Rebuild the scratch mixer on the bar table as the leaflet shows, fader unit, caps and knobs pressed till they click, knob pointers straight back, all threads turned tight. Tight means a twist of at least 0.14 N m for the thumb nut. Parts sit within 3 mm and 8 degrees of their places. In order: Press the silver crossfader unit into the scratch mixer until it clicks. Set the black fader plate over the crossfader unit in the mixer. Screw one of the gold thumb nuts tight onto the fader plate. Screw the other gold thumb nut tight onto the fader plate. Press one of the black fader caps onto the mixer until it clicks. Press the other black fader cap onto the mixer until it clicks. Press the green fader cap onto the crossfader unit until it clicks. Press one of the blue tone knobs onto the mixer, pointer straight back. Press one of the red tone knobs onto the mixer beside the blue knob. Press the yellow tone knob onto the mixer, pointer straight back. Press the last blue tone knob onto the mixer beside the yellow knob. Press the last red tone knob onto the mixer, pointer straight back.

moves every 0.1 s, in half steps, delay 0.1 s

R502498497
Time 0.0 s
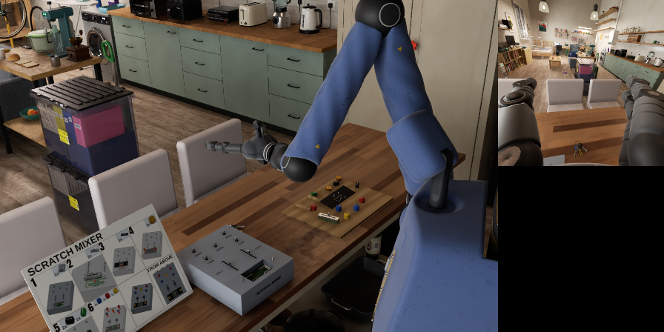C526 R477664645443507582582497557152t500408677i515590678m485590678e573563594

hold
hold
R501496496
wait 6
R502494497
R502488497e496494505
R501480496e493484502
R501472496e493474502
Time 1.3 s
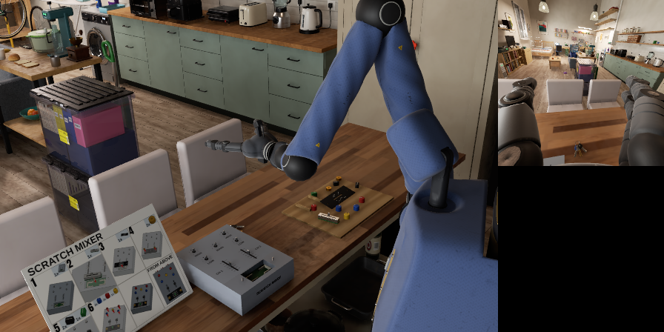C526 R477661645443507582582497557152t500408677i515590678m485590678e574561594

R501466496e495468504
R501458498e498462506
R501450498e504458508
R502446497e507456510
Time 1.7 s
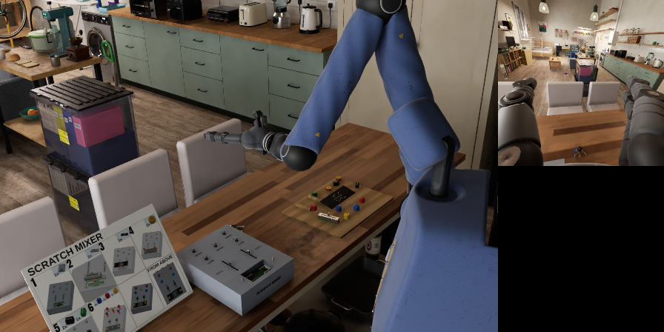C526 R477654645443507582582497557152t500408677i515590678m485590678e574555594

R501448496e504458508
R501454496e496460505
R501454496e496460505
R501454496e496460505
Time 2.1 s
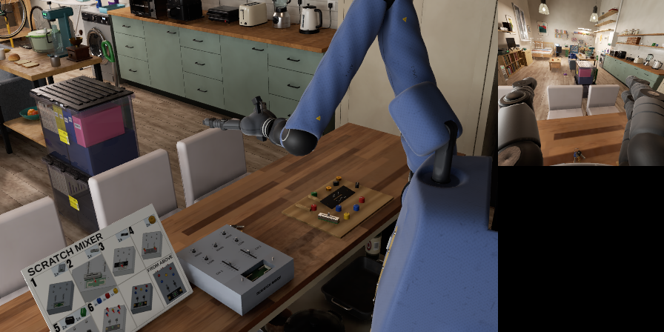C526 R477644645443507582582497557152t500408677i515590678m485590678e575545595

R502458497e495460504
R502458497e495462504
R501458496e495462504
R501456496e496460505
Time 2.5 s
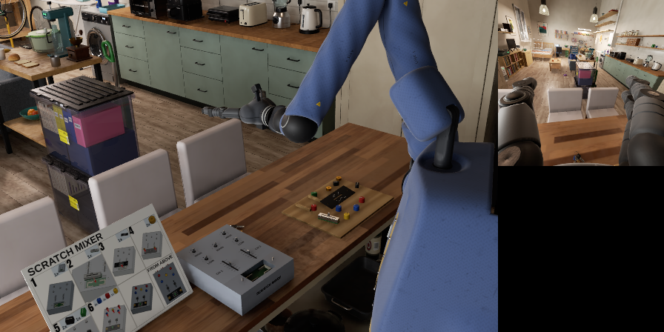C526 R477635645443507582582497557152t500408677i515590678m485590678e575536595

R502456497e495460504
R502454497e496460505
R501458496e495460504
R501456496e496460505
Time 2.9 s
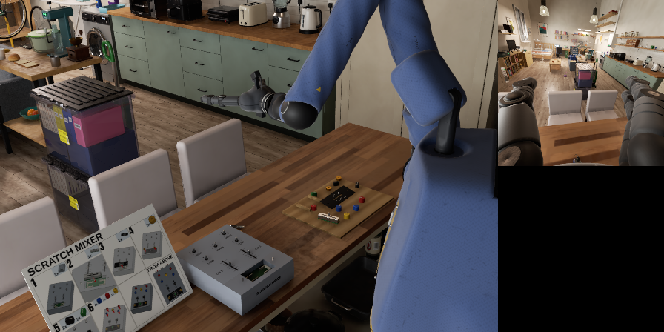C526 R477625645443507582582497557152t500408677i515590678m485590678e575527595

R502454497e498460506
R502456497e496460505
R502456497e495460504
R501456496e495460504
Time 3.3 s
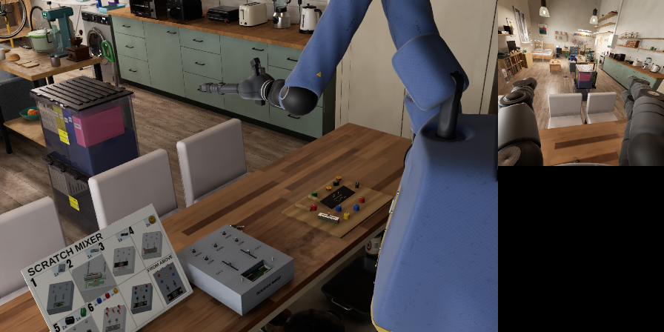C526 R477616645443507582582497557152t500408677i515590678m485590678e575518595

R502456494e495460504
R502456494e496460505
R501454496e498460506
R502456497e496460505
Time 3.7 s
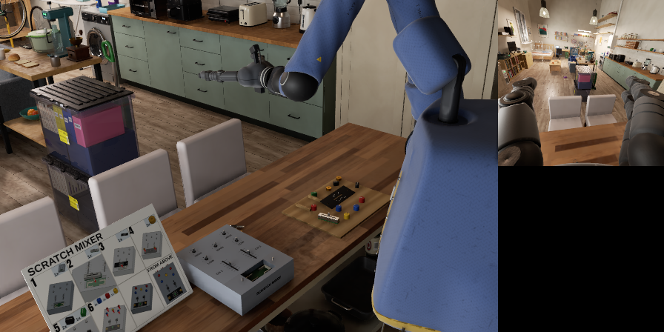C526 R477607645443507582582497557152t500408677i515590678m485590678e575508595

R502456497e495460504
R501456496e495460504
R501456496e494460505
R501460496e489462502
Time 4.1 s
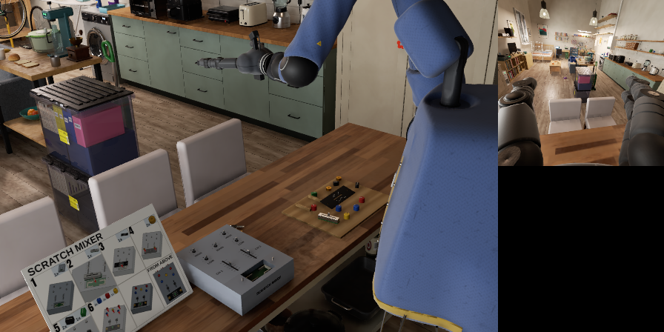C526 R477597645443507582582497557152t500408677i515590678m485590678e575497594

R502468497e483466500
R502478497e489476502
R501486496e495490504
Re498498506
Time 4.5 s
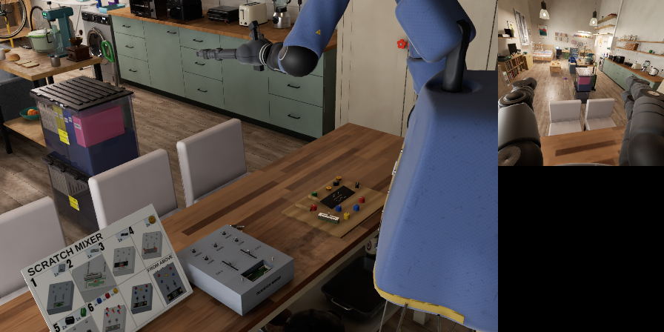C526 R477592645443507582582497557152t500408677i515590678m485590678e573491594

hold
hold
hold
hold
B496503493
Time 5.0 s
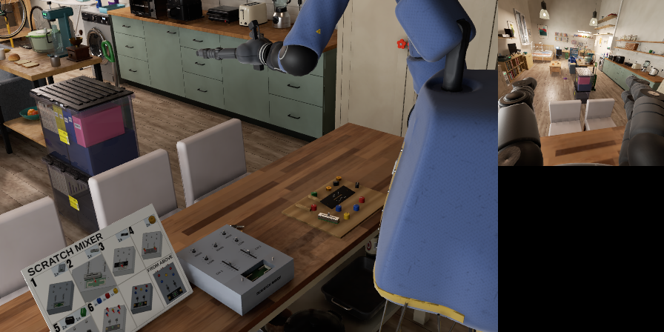C526 R477592645443507582582497557152t500408677i515590678m485590678e573491594

B488509478
B479517462
R512490486 B471524448
B466528439
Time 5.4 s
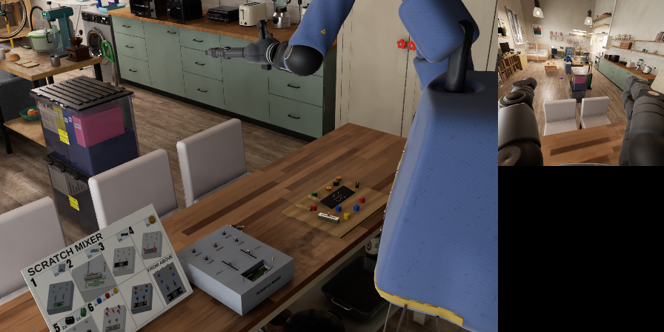C526 R487593649449508586586497552152t500408677i515590678m485590678e581491589

B464529435
B465529437
B469526443
B476520455
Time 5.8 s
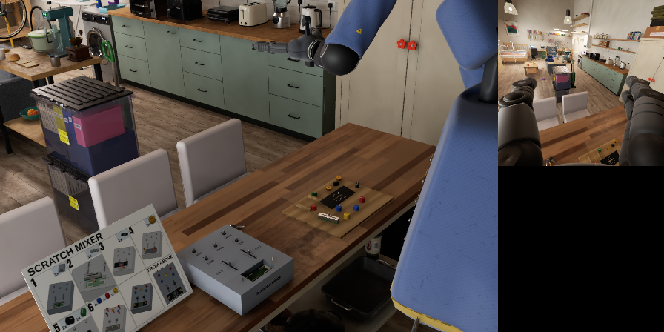C526 R523591650465507594594498535152t500408677i515590678m485590678e602491576

B484513471
hold
hold
hold
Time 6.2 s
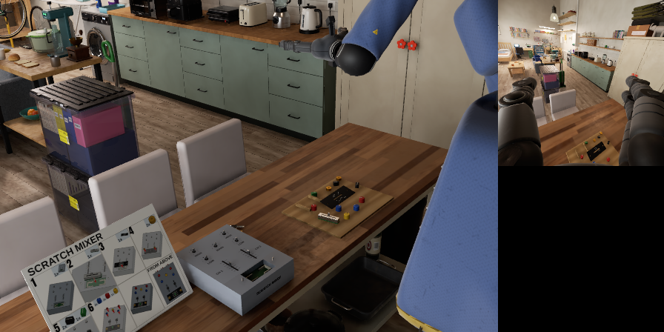C526 R539592650474507596597497526152t500408677i515590678m485590678e612491570

hold
hold
hold
hold
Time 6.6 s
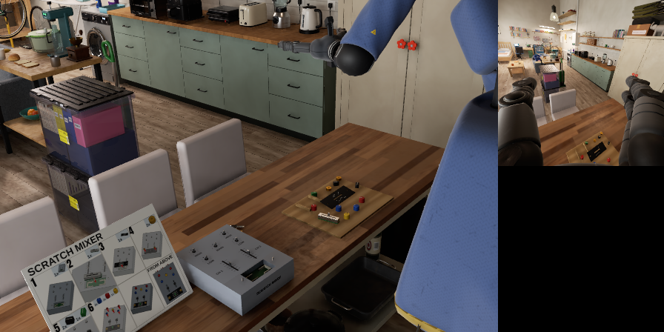C526 R538592651474507596597497526152t500408677i515590678m485590678e612491569

hold
hold
R500502500t500505500i500495500m500495500e497498495
R502508499497498497500t500512500i500488500m500488500e501498490
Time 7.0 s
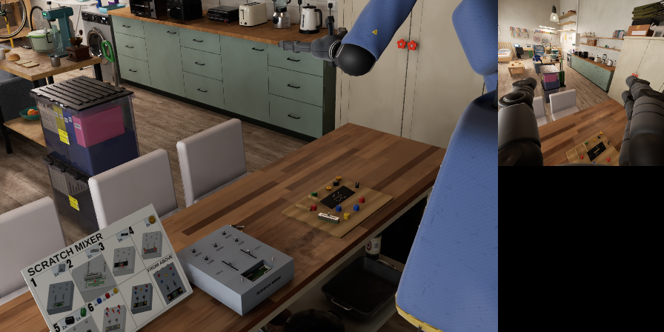C526 R538592651474507596597497526152t500408677i515590678m485590678e611491569

R504524499494496492500i500489500m500489500e512500516
R510544507489492488500t500510499i500490499m500490499e522506552
R515572519482490484500t500507499i500490499m500490499e534510589
R519590529477488481500t500507500i500489500m500489500e545518616
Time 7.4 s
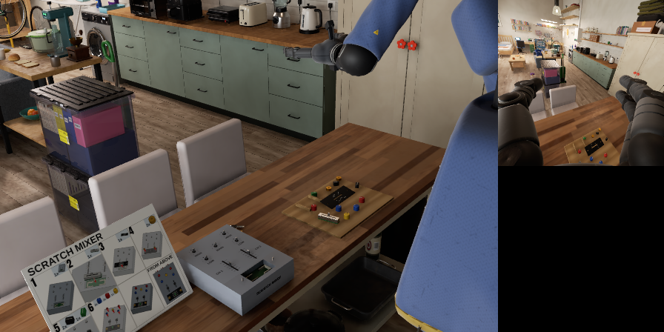C526 R539598652472513595595494529134t500421677i515577678m485577678e613491572

R518602530475486480500t500506500i500488500m500488500e551528630
R519604529475484480500t500507500i500487500m500487500e558540640
R517602526479484481500t500507500i500488500m500488500e563554654
R517600526480486484500t500508500i500488500m500488500e568572664
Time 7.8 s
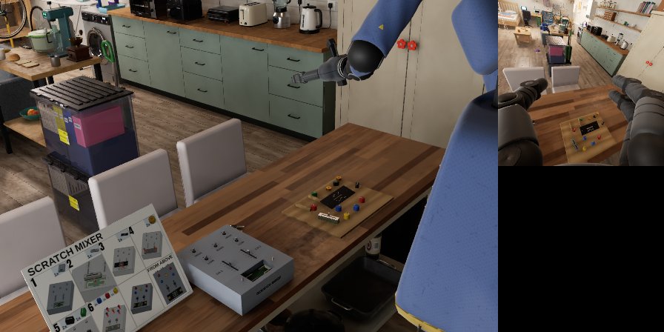C526 R543621659467534588591485540111t500429677i515563678m485563678e622497598

R519604527479486485500t500508500i500495500m500495500e572588663
R521606529481488486500t500509500i500495500m500495500e574598658
R518606530481488486500t500509500e571610646
R518608530483488487500t500501500i500499500m500499500e572616636
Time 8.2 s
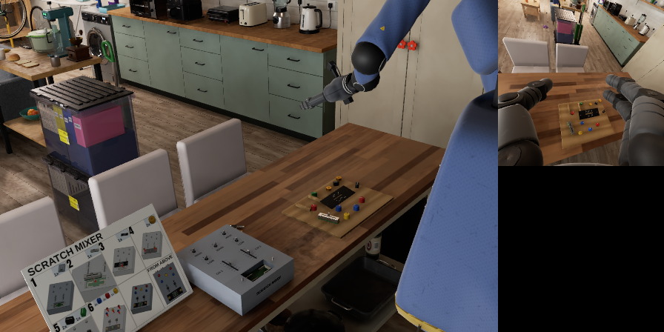C526 R548648667464552577583481552090t500440677i515553678m485553678e636519638

R519608529484490489500t500505500i500493500m500493500e570620623
R519608529486492490500t500501500i500499500m500499500e568624608
R517606528488492490500t500504500e562622594
R517606528488494490500t500504500e555618581
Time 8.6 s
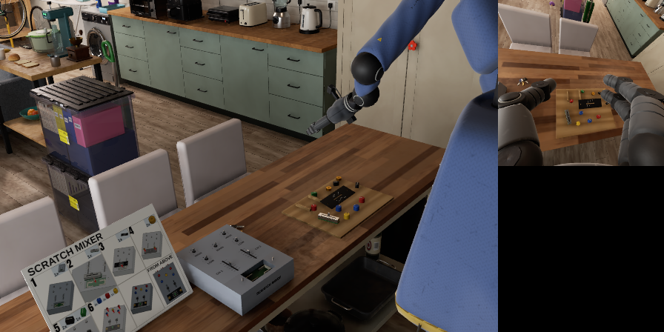C526 R552674674465564569578479559082t500444677i515549678m485549678e646543660

R517604526491496489500e544610569
R515598525493496489500t500502500e537604557
R513580520494498492500e541604550
R511560514495498494500e549606546
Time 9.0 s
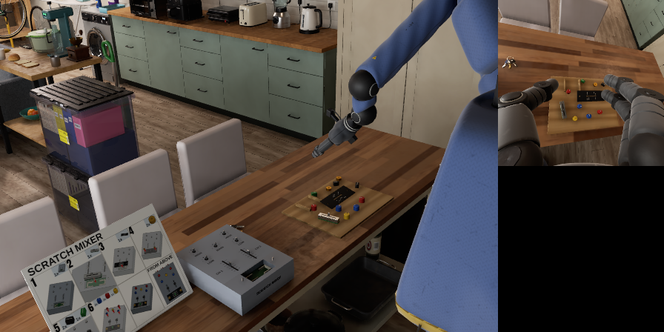C526 R555694680468570564574477563080t500448677i515550678m485550678e650559670

R507536506499498496500e544582534
R504516501e530554519
R501502496500500500500e520534510
Re517516505
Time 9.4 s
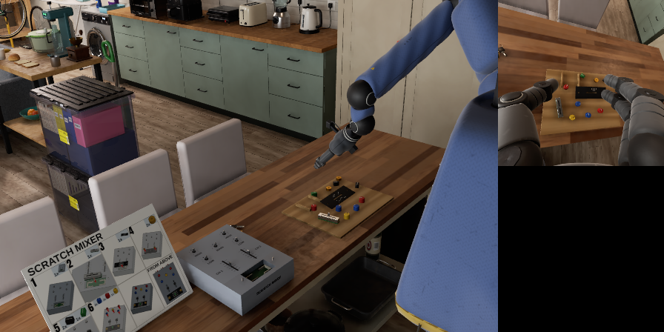C526 R557704683470572562573475564080t500448677i515550678m485550678e655575677

R497496495
hold
hold
hold
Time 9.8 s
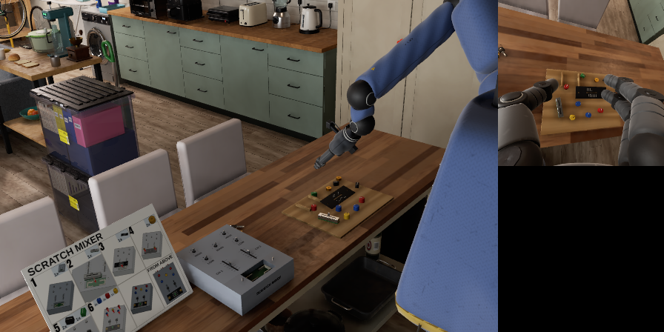C526 R557704683470572562573475564080t500448677i515550678m485550678e656576677

hold
R500494492
hold
hold
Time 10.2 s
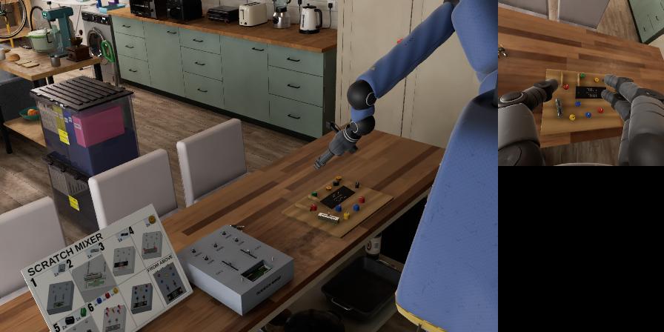C526 R557704683470572562573475564080t500448677i515550678m485550678e656576677

R499496496
hold
Rt500505500i500495500m500495500
R499488496t500512500i500488500m500488500e518516503
R499480496498502499500t500512500i500488500m500488500e528520504
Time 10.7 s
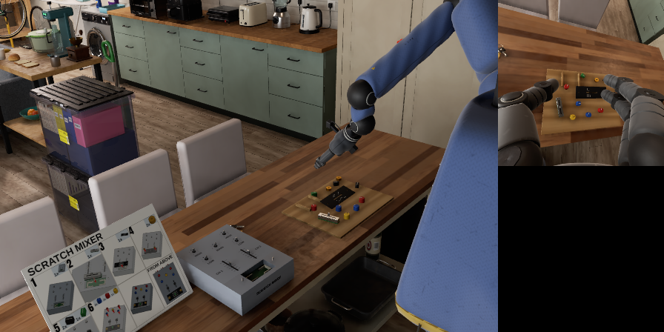C526 R557703682470572562573475564071t500452677i515546678m485546678e656576677

R501480496494504500500t500512500i500488500m500488500e534520504
R499482496490510505500t500512500i500488500m500488500e536526506
R499488496483522514500t500512500i500488500m500488500e539542509
R498494493475536522500t500512500i500488500m500488500e537544509
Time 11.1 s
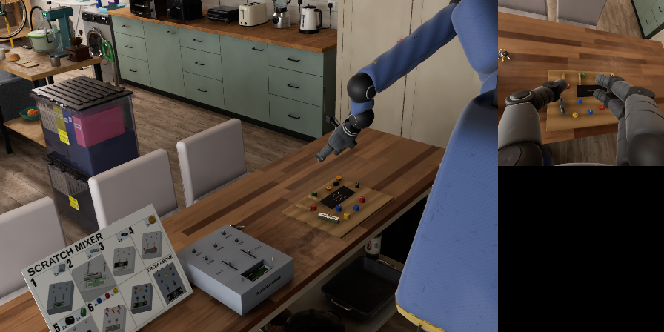C526 R557700682472575560577481560045t500466677i515533678m485533678e660578678

R498496493467552528500t500504499i500497499m500497499
R494494492463562533500t500515495i500489497m500489497
R494494492461568534500t500503499i500498499m500498499e521508500
R497494491461572532500t500513496i500489498m500489498e521504500
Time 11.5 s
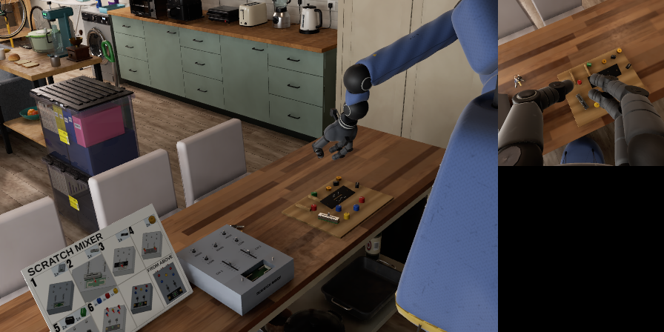C526 R556700681478585548597516517018t500480674i515521676m485521676e665583679

R497494491462574528500t500497503i500500502m500500502e512508502
R497496491463576527500t500506498i500495499m500495499e508512502
R496496493464578523500t500516494i500487496m500487496e505512504
R496498493467580521500t500496502i500502501m500502501
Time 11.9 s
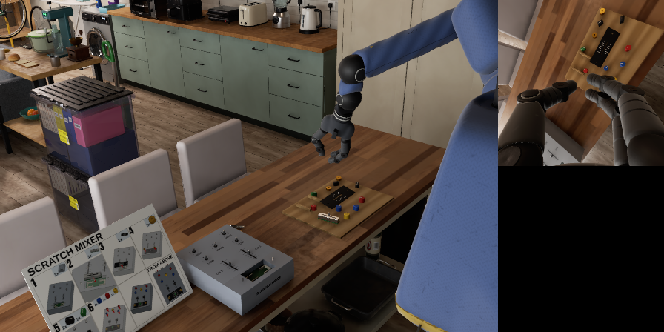C526 R556700680484593534584531455006t500487673i515515676m485515676e666584679

R494506492468580518500t500490504e496516505
R494518492469582514500e488518507
R496538493470584510500e485526510
R496556493472584508500e481542513
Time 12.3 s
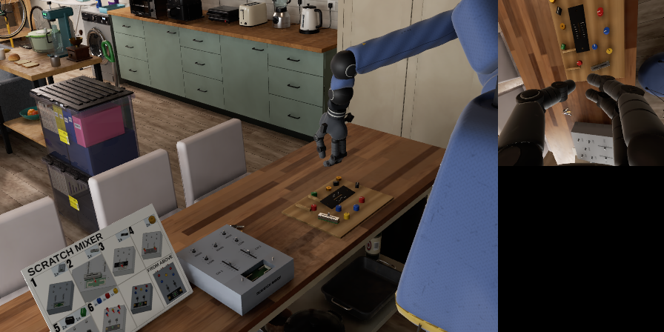C526 R555704678490597522543524413020t500478676i515520678m485520678e664586680

R495570494473584507500i500501500m500501500e480546513
R495580494476584503500
R496586493479578500500
R496588493484568499500
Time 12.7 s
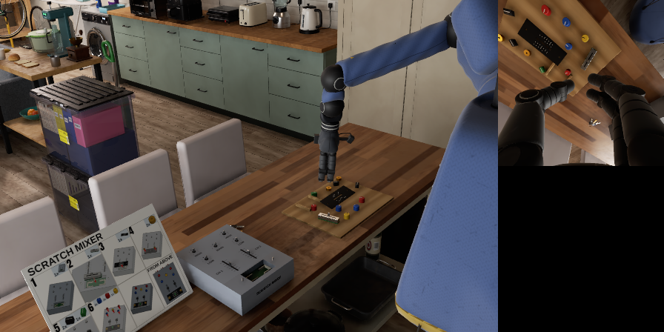C526 R554720677497600508481507402022t500477677i515521678m485521678e658595683

R497588495488552498500e478552510
R499582496492536498500
R499572496496520499500
R501560496499508502500
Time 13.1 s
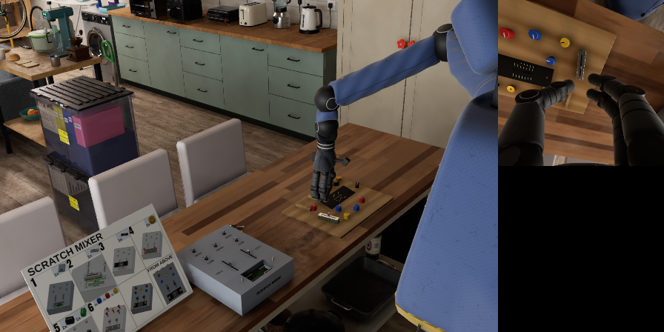C526 R554740676500600500448500415022t500477677i515521678m485521678e651606685

R501540496
R501524498
R499510496
hold
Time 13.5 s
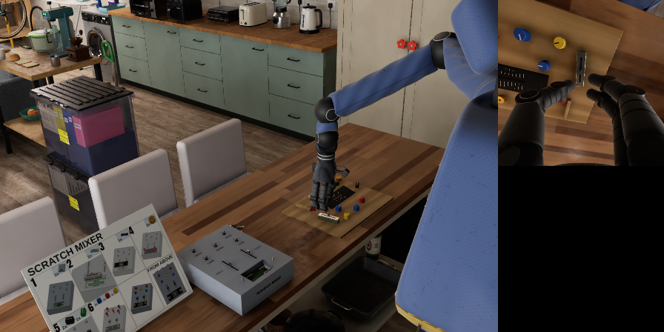C526 R554749676500600500446500416022t500477677i515521678m485521678e650613686

hold
hold
R503500497
R505506497t500507498i500495499m500495499
R506510495500502500500t500503500i500497500m500497500e494504500
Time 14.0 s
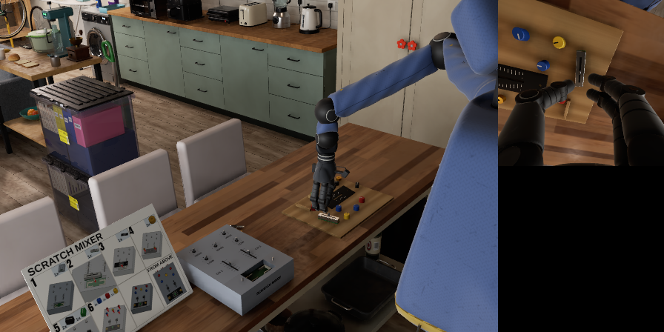C526 R554749676499600500446500416022t500477677i515521678m485521678e650613686

R506512495t500509497i500493498m500493498e494504500
R504512495t500499500i500501500m500501500e500510500
R504514495t500498501i500501501m500501501
R503512497
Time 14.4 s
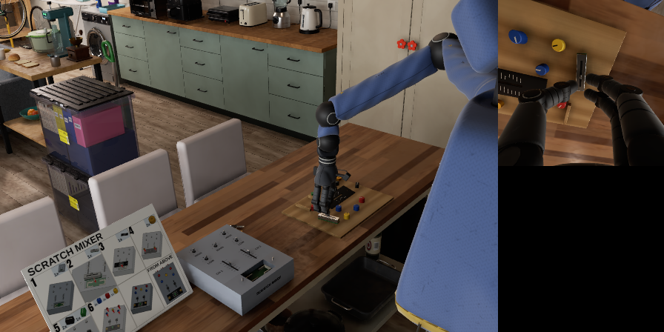C526 R555753676500600500446500416012t500483675i515517677m485517677e650614686

R501510498
R499508496
R499504496
hold
